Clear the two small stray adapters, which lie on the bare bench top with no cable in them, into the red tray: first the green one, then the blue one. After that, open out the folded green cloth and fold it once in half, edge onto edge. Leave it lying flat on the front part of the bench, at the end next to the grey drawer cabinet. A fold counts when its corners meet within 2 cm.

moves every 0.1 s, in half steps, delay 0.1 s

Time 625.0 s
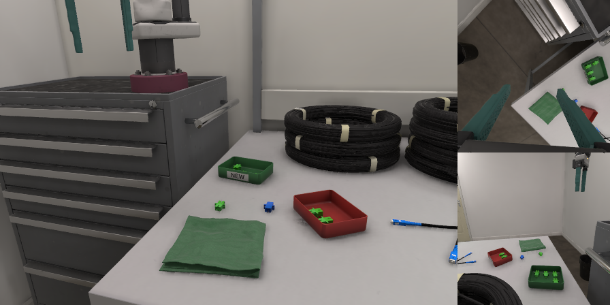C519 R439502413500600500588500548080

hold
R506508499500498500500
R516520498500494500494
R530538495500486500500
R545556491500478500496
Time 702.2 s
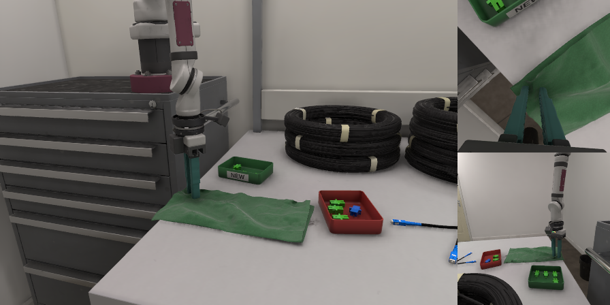C519 R475580418499600503546503411018

R500470500498500498500
R506446495496498498500
R513436489496492498512
R524452479498470498500
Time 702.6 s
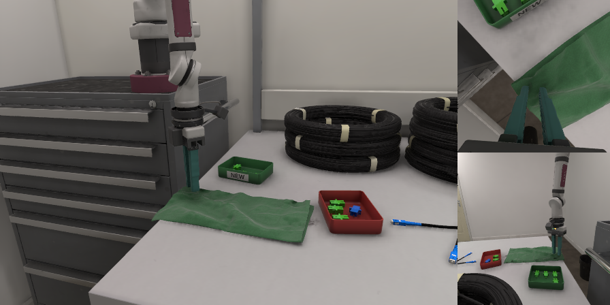C519 R475575418500600501547501412018

R535476470500446500522
R542494463500432500500
R546502461500428500511
R550506459500430500500
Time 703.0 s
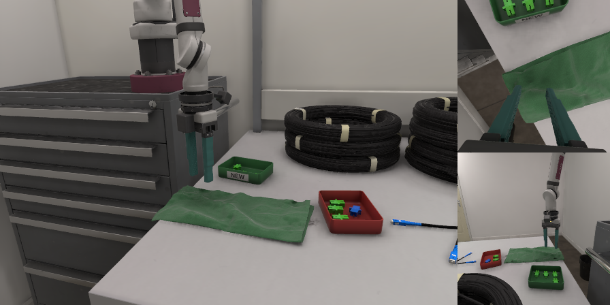C519 R480568413500600500568500426042

R550506459500430500511
R550504457500430498500
R548504459500432498506
R543506465498442498500
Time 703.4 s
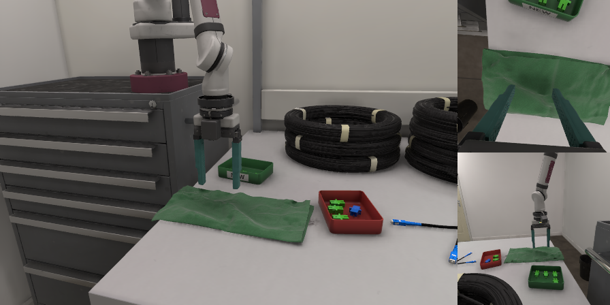C519 R491569403499600501596501474064

R533504472498456498500
R518502484498474498500
R505500493500490500500
hold
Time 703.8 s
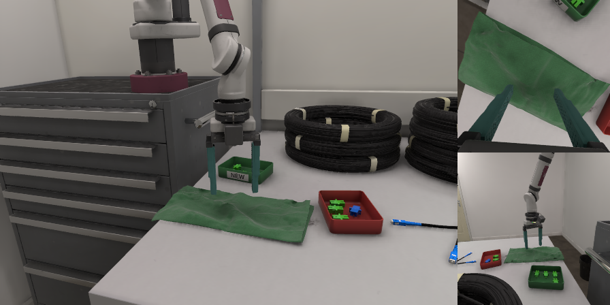C519 R498570398500600500600500505070

hold
R498512502
R496526504
R496538504
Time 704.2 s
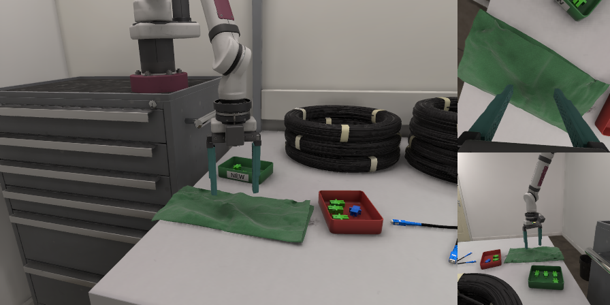C519 R498571398500600500600500507070

R496542502
R498540502
R498532498
R497518486
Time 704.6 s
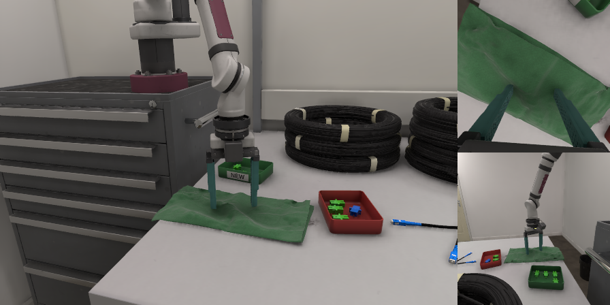C519 R497579398500600500600500507070

R491506471
R485504451
R483504437
R484504429
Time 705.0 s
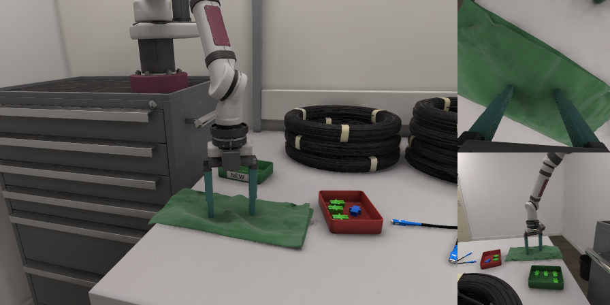C519 R496580393500600501600500507070

R490504429496500500500
R498502428488500499500
R511502428476500499500
R525500433468500497500
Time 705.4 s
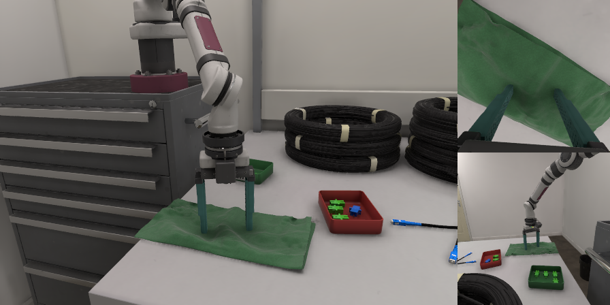C519 R494580379500600498600500507070

R540500439464500498500
R549500449462500498500
R554500456462500498500
R557500464462500498500
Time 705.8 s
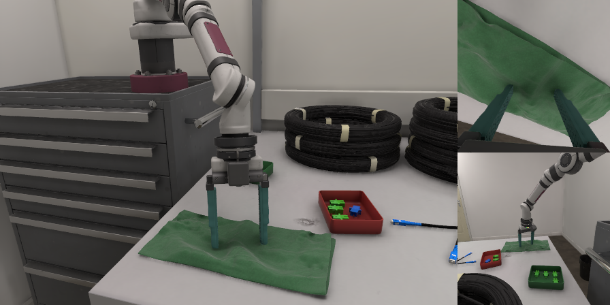C519 R501580367501597475600500506070

R557500470461500496500
R550502477465500496500
R541502484472500497500
R523502492
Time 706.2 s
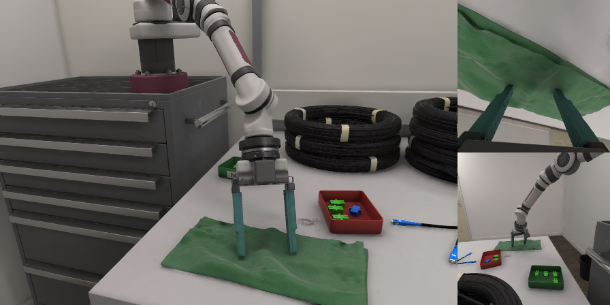C519 R511580361503588452600500506070

hold
R502502500498498500500
hold
hold
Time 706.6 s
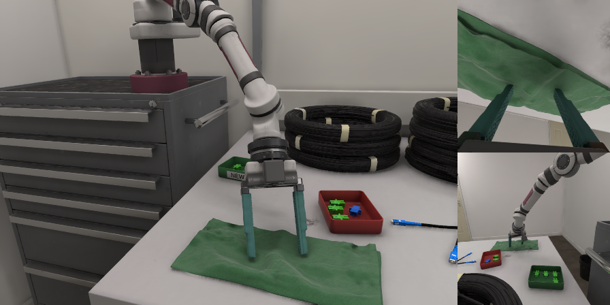C519 R514579359503584446600500506070

R500488500504500500500
R498468502510500501500
R495440509516500500500
R490420521524500501503
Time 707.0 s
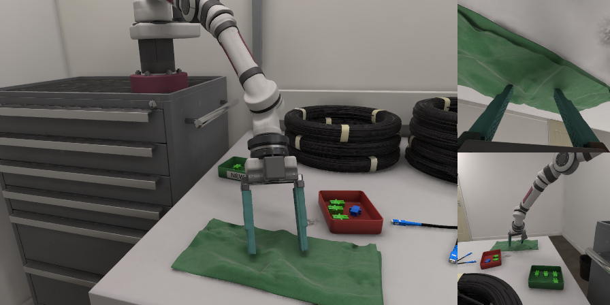C519 R514577359503585448600500507070

R480412542528500503500
R470418561532500503505
R462428576532502503500
R459436585532502503500
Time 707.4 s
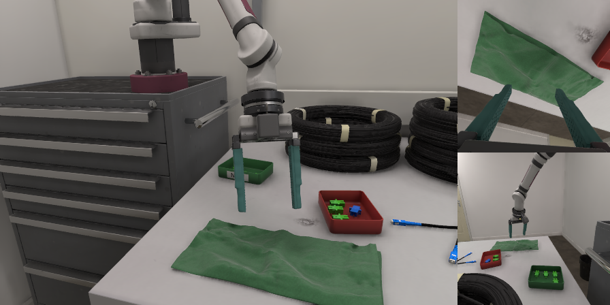C519 R511562365503592461600500507075

R457440589530500503500
R455440587530500503504
R457444583530500503500
R462448578528500503500
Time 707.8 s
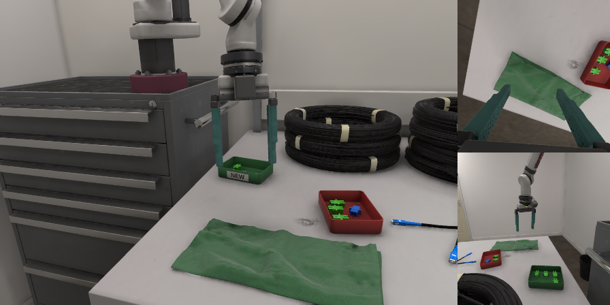C519 R503549382502598480600499506079

R470460561524500503500
R478472543518500502500
R488486523
hold
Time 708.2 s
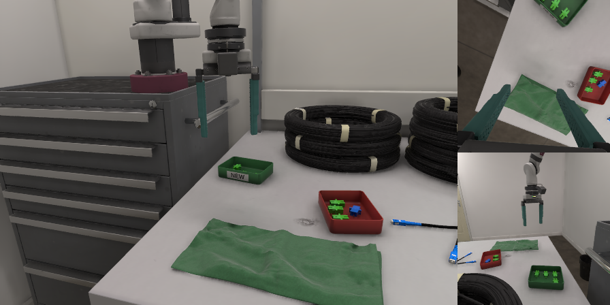C519 R496539396501600498600500506079

hold
hold
hold
hold
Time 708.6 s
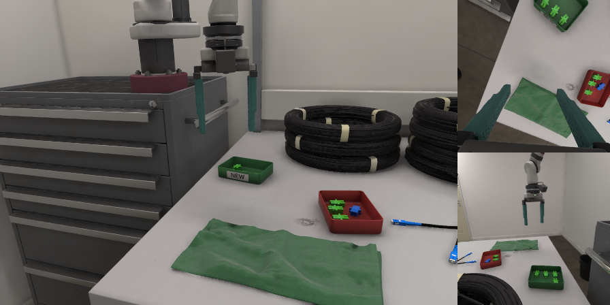C519 R495539397500600500600500506079

hold
hold
hold
hold
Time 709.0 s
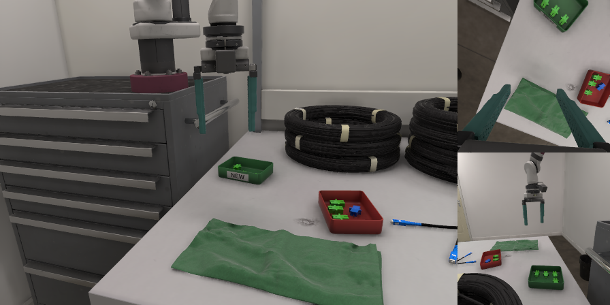C519 R495539398500600500600500506079

hold
hold
hold
hold
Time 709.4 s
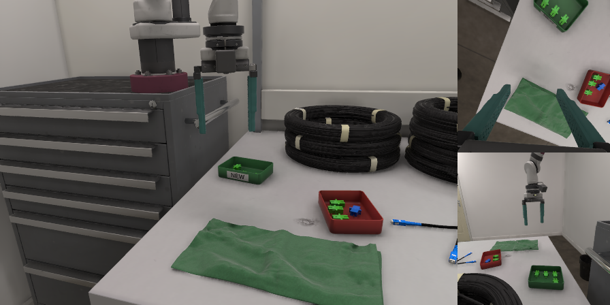C519 R495539398500600500600500506079

done
